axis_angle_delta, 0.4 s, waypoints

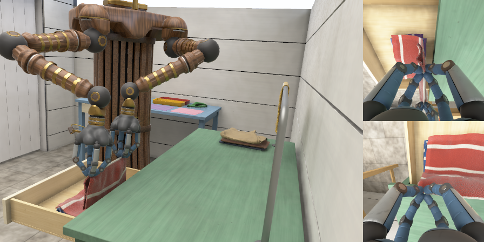R 631 -407 898, 11 -13 -99, 12 99 -12, 8, tips 0 -14 176, 14 0 176, -2 14 175, -9 0 174. L 490 -230 899, 11 -14 -98, 12 99 -12, 11, tips 0 18 176, 13 -2 174, 1 -13 176, -11 2 174. Base. Camera 1642 -675 1343, -82 53 -22, 53 85 7

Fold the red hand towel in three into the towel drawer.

right position: 0.7 0.6 -2.6; rotation: 0.05 -0.99 0.16 0.2; gripper: 0.0; thumb: 0.0 0.3 -0.2; index: -0.8 0.1 -0.4; middle: 0.1 -0.7 -0.4; ring: 0.5 0.0 -0.3
left position: 0.8 0.7 -2.7; rotation: 0.50 -0.54 0.68 0.1; gripper: 0.0; thumb: 0.0 -0.5 -0.3; index: -0.5 0.3 -0.2; middle: -0.1 0.8 -0.5; ring: 0.5 -0.2 -0.3
base: 0.0 0.0 0.0
